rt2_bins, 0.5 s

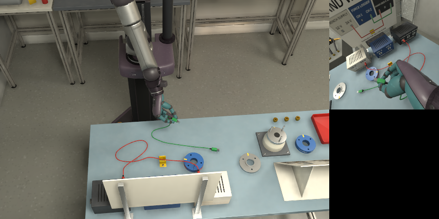R 443 144 201, 24 73 -64, 71 -58 -39, 1, tips 17 35 123, 16 58 125, 6 45 63, -10 43 56, -22 42 51. Base. Camera 1313 33 1471, -59 5 -81, 7 100 1

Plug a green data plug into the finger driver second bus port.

0 122 67 128 150 164 71 255 128 128 128 128 128 128 128 128 128 128 128 128 128 128 128 128 128 128
